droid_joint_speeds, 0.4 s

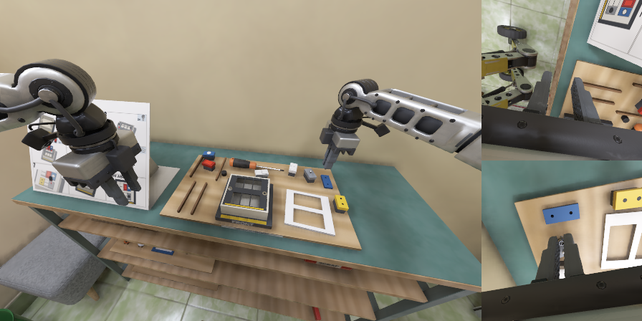R joints 90 30 -84 68 -92 95 -54, 558 -190 889, 1 0 -100, -100 -3 -1, 8. L joints 111 77 -94 131 -76 99 -36, 311 288 942, 0 1 -100, 100 -1 0, 28. Torso joints 318. Base. Camera 125 14 1204, 78 13 -61, 17 -99 0

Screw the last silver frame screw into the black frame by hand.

[0.05, -0.07, 0.03, 0.39, 0.06, 0.08, -1.01, 1.00, 0.00, 0.00, 0.00, 0.00, 0.00, 0.00, 0.00, 0.75, 0.000, 0.000, 0.000, 0.000]
